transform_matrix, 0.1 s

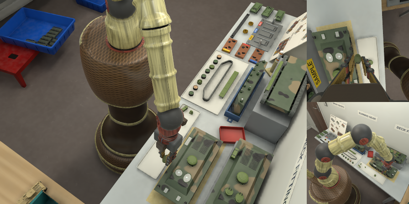R 379 -439 108, 0 -1 -100, -94 35 0, 24. Base. Camera 485 -887 1089, -20 56 -80, 94 33 0
matrix: -0.353 -0.935 0.000 0.379 -0.935 0.353 -0.011 -0.439 0.011 -0.004 -1.000 0.108; gripper: 0.024
base: 0.000 0.000 0.000

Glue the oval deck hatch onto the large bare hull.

matrix: -0.304 -0.953 -0.001 0.424 -0.953 0.304 -0.010 -0.459 0.010 -0.002 -1.000 0.123; gripper: 0.023
